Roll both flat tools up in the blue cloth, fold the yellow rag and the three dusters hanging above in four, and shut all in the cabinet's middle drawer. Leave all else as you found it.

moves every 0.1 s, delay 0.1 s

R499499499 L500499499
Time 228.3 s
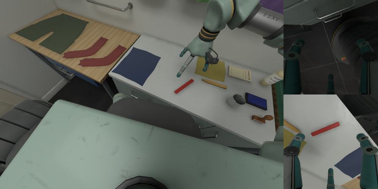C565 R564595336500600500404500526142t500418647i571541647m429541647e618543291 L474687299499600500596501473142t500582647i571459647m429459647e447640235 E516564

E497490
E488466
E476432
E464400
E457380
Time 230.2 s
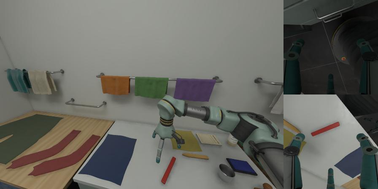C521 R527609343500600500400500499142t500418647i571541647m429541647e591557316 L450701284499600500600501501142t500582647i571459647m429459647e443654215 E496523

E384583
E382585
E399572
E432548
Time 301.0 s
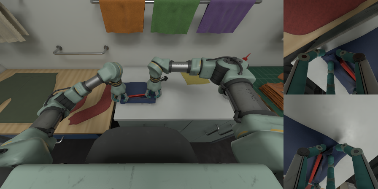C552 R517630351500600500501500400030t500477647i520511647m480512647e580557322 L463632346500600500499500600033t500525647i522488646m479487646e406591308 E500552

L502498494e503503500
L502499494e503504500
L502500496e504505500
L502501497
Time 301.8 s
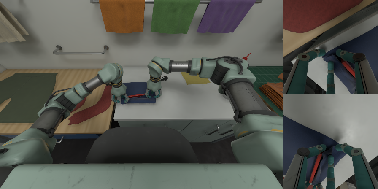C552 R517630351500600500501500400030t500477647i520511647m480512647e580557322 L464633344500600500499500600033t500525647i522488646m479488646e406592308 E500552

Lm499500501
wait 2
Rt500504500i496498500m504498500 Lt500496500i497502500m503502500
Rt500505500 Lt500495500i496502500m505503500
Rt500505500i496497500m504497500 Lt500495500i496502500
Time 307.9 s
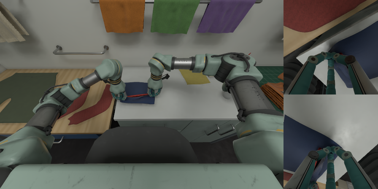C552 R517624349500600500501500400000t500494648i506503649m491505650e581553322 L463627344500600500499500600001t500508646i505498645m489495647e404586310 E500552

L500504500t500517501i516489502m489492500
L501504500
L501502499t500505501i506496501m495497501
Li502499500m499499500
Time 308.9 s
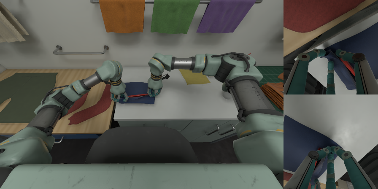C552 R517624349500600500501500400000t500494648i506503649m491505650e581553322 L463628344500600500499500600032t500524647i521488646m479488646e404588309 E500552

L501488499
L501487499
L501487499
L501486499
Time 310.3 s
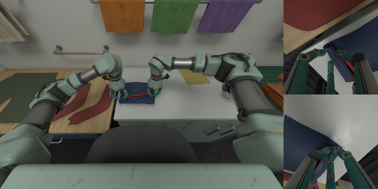C552 R517624348500600500501500400000t500494648i506503649m491505650e582553322 L464621344500600500499500600032t500524647i521488646m479488646e404581312 E500552

R502489493
R503488492
R503489491
R503490490
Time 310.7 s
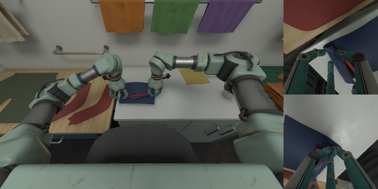C552 R518621347500600500501500400000t500494648i506503649m491505650e583551321 L464621344500600500499500600032t500524647i521488646m479488646e404581312 E500552

R503490489
R502491489
R502491489
R502492488
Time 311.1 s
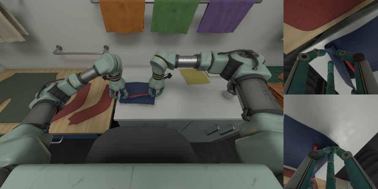C552 R519618343500600500501500400000t500494648i506503649m491505650e585549320 L464621344500600500499500600032t500524647i521488646m479488646e404581312 E500552

R503493488
R503494487
R503495487
R502495489
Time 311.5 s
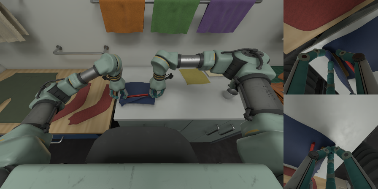C552 R519617340500600500501500400000t500494648i506503649m491505650e586549320 L464621344500600500499500600032t500524647i521488646m479488646e404581312 E500552

R501496491
hold
hold
hold
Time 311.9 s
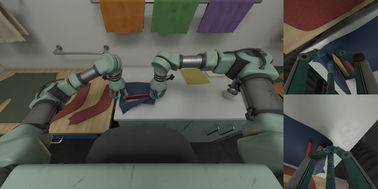C552 R520616338500600500501500400000t500494648i506503649m491505650e587548319 L464621344500600500499500600032t500524647i521488646m479488646e404581312 E500552

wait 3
R501500495
R501502491
R502504486
R503505483
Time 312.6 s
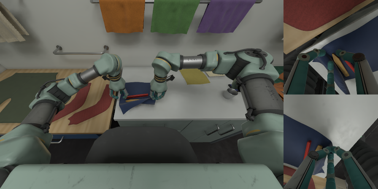C552 R520616336500600500501500400000t500494648i506503649m491505650e588548319 L464621344500600500499500600032t500524647i521488646m479488646e404581312 E500552

R503507480
R503507480
R503508480
R503509481
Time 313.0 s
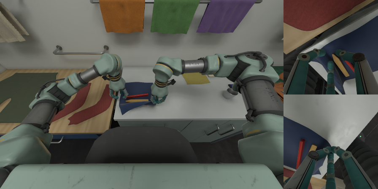C552 R521619330500600500501500400000t500494648i506503649m491505650e590551318 L464621344500600500499500600032t500524647i521488646m479488646e404581312 E500552

R504510481
R504510481
R504511482
R503511483
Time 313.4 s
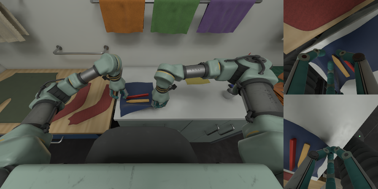C552 R522623324500600500501500400000t500494648i506503649m491505650e591554318 L464621344500600500499500600032t500524647i521488646m479488646e404581312 E500552

R503510486
R502507489
R501504493
hold
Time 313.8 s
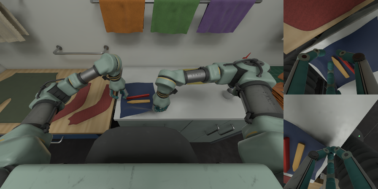C552 R523626320500600500501500400000t500494648i506503649m491505650e592556317 L464621344500600500499500600032t500524647i521488646m479488646e404581312 E500552

hold
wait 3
Lt500508503i507496503m493496503
Lt500527505i523487505m477487505
Lt500545503i539478503m461477503
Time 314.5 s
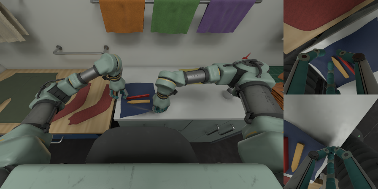C552 R523626320500600500501500400000t500494648i506503649m491505650e592556317 L464621344500600500499500600042t500529649i525485648m475486648e404581312 E500552

Lt500543498i541477497m459476497
Lt500530495i528484495m471484495
Lt500515495
Lm495497498
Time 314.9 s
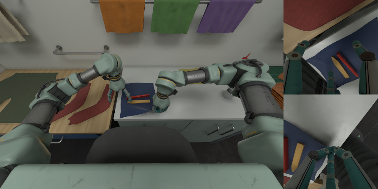C552 R523626320500600500501500400000t500494648i506503649m491505650e592556317 L464621344500600500499500600141t500578648i568461648m432461648e404581312 E500552

hold
Lt500501500
Lt500494501i497501500m503502500
L501498499t500486501i490505500m510506500
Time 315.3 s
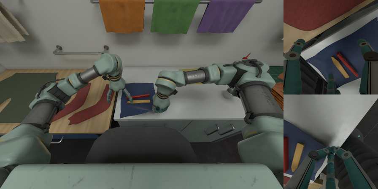C552 R523626320500600500501500400000t500494648i506503649m491505650e592556317 L464621344500600500499500600142t500582646i570460647m430459647e404581312 E500552

L503498500500499500500t500488500i491505499e506504501
L506498500t500492499i492505499m508505499
L508499501500498500500t500495499i492505499m509505499
L511499502500498500500t500495500i490506500m509505500
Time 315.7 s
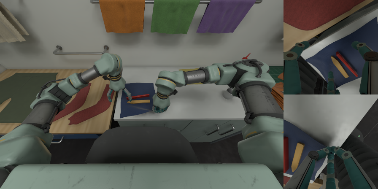C552 R523626320500600500501500400000t500494648i506503649m491505650e592556317 L465621344500600500499500600119t500568647i559466647m441466647e405581313 E500552

L513499503500497500500t500494500i490506500m510506500
L514499503500497500500t500493500i489506500m510506500
L514499503500497500500t500493500i490506500m510506500
L514499503500497500500t500492500i490506499m510506499
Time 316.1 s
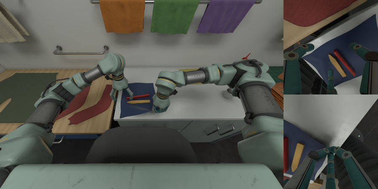C552 R523626320500600500501500400000t500494648i506503649m491505650e592557317 L469621346500600500495500600095t500560647i546473647m454473647e409581314 E500552

L514499503500497500500t500492500i490506495m510506495
L514499503500497500500t500492500i490506491m510506491
L513499503500497500500t500492500i490506488m511506488
L513499502500496500500t500488494i496502494m504502494
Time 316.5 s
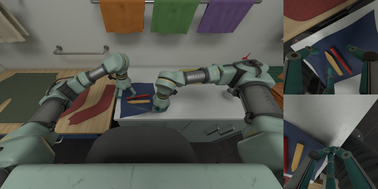C552 R523626320500600500501500400000t500494648i506503649m491505650e592557317 L473621347500600500492500600067t500550647i533481640m467481640e413581316 E500552

L513500502500496500500t500488491i497502495m503502495
L513500502500496500500t500489489
L512500502500497500500t500495494
L513499501500497500500t500498496
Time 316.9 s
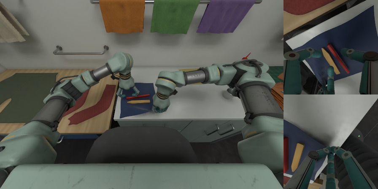C552 R523626320500600500501500400000t500494648i506503649m491505650e592556317 L477622348500600500488500599051t500536638i528484633m472484633e416580317 E500552

L512500501501497500500t500498498
L512500500501497500500t500498501i498501499m503501499
L512500499500497500500t500497501i494503497m506503497e513505502
L512501499t500500499i500499500m500499500
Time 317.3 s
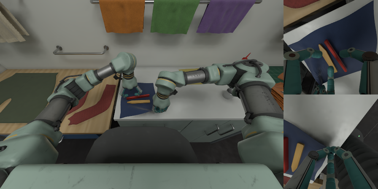C552 R523626320500600500501500400000t500494648i506503649m491505650e592557317 L482622349500600500485500599046t500532635i527485632m474485632e420580319 E500552

L511501499500498500500t500500498m498499501
L511503499t500501498
L511504499t500500499
L510506499
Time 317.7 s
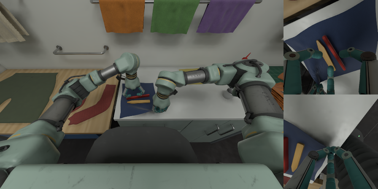C552 R523626320500600500501500400000t500494648i506503649m491505650e592556317 L485623349500600500483500598047t500532633i527484632m473484633e424581319 E500552

L510507499
R500499499 L509508499
L509509499
L508508499
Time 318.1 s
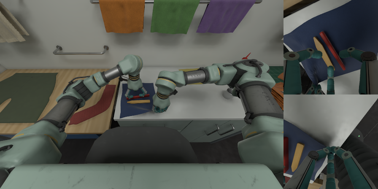C552 R523626320500600500501500400000t500494648i506503649m491505650e592556317 L489626349500600500482500598047t500532633i527484632m473484633e427584319 E500552

L507506499
L504504499
L503502499
L501501499
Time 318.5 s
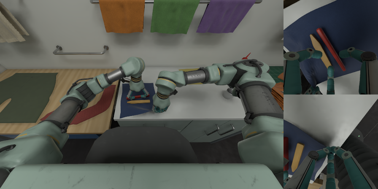C552 R523626320500600500501500400000t500494648i506503649m491505650e592556317 L491628349500600500482500598047t500532633i527484632m473484633e429585319 E500552

hold
hold
hold
L500500499
L500502499
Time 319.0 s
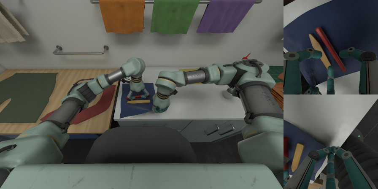C552 R523626320500600500501500400000t500494648i506503649m491505650e592556317 L491628349500600500482500598047t500532633i527484632m473484633e429586319 E500552

L500505499
L499507499
L499508499
L499507499
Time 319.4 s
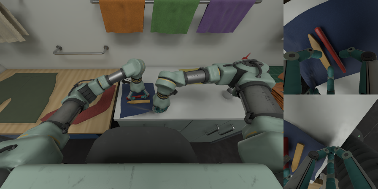C552 R523626320500600500501500400000t500494648i506503649m491505650e592556317 L491630349500600500482500598047t500532633i527484632m473484633e429588318 E500552

L500507499
L500506499
L500504499
L499502501
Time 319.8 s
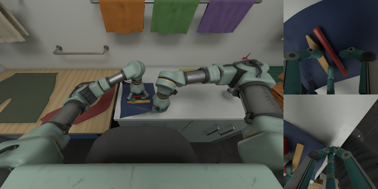C552 R523626320500600500501500400000t500494648i506503649m491505650e592556317 L491633349500600500483500598047t500532633i527484632m473484633e430590317 E500552

L499500503
L498500505
L498500508
L498500509e507504499
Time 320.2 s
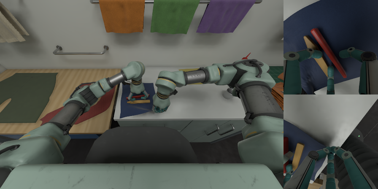C552 R523626320500600500501500400000t500494648i506503649m491505650e592556317 L491634350500600500483500598047t500532633i527484632m473484633e430590317 E500552

L498499509e507504499
L498499507
hold
L499499500
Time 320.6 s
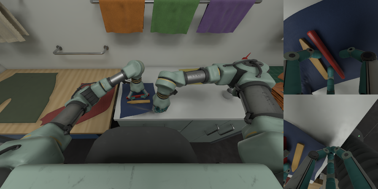C552 R523626320500600500501500400000t500494648i506503649m491505650e592556317 L490634353500600500482500598047t500532633i527484632m473484633e432591317 E500552

hold
L500499496
hold
hold
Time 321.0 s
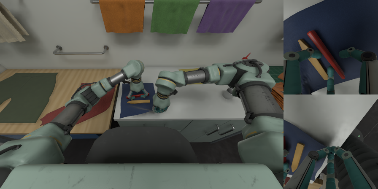C552 R523626320500600500501500400000t500494648i506503649m491505650e592556317 L490634353500600500483500598047t500532633i527484632m473484633e432591317 E500552

hold
hold
L499498500
L499498502
L499498504
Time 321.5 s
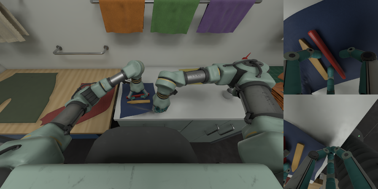C552 R523626320500600500501500400000t500494648i506503649m491505650e592556317 L490634353500600500483500598047t500532633i527484632m473484633e432591317 E500552

L499499505
L499499505
L498499505
L498499504
